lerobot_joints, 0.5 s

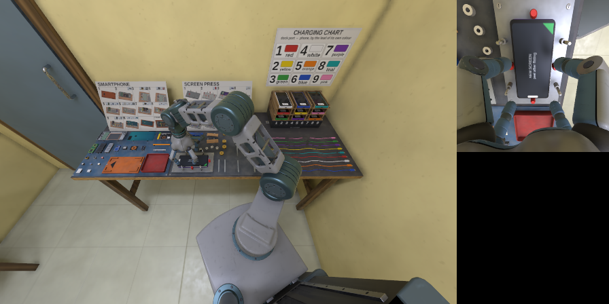R joints 57 -89 38 83 0 59 -76, 534 108 73, 0 0 -100, -33 94 0, 99, tips 0 -59 157, 58 0 158, 0 59 158, -59 0 158. Torso joints 534. Base. Head -27 52. Camera 7 129 716, 55 -28 -79, -45 -89 0
{"j1.pos": 56.5, "j2.pos": -89.3, "j3.pos": 37.8, "j4.pos": 82.6, "j5.pos": -0.1, "j6.pos": 59.4, "j7.pos": -76.3, "grip.pos": 61, "thumb_x.pos": 0.0, "thumb_y.pos": -58.8, "thumb_z.pos": 157.3, "index_x.pos": 58.4, "index_y.pos": 0.0, "index_z.pos": 157.5, "middle_x.pos": 0.0, "middle_y.pos": 58.7, "middle_z.pos": 157.7, "ring_x.pos": -58.7, "ring_y.pos": 0.0, "ring_z.pos": 157.6, "t1.pos": 534.0, "forward.pos": 0.0, "left.pos": 0.0, "turn_left.pos": 0.0, "pan.pos": -26.5, "tilt.pos": 52.0}

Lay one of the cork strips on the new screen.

{"j1.pos": 56.5, "j2.pos": -87.4, "j3.pos": 37.7, "j4.pos": 81.9, "j5.pos": -0.2, "j6.pos": 60.4, "j7.pos": -77.7, "grip.pos": 53, "thumb_x.pos": 0.0, "thumb_y.pos": -49.8, "thumb_z.pos": 157.3, "index_x.pos": 49.4, "index_y.pos": 0.0, "index_z.pos": 157.5, "middle_x.pos": 0.0, "middle_y.pos": 49.7, "middle_z.pos": 157.7, "ring_x.pos": -49.7, "ring_y.pos": 0.0, "ring_z.pos": 157.6, "t1.pos": 534.0, "forward.pos": 0.1, "left.pos": 0.0, "turn_left.pos": 0.0, "pan.pos": -26.5, "tilt.pos": 52.0}
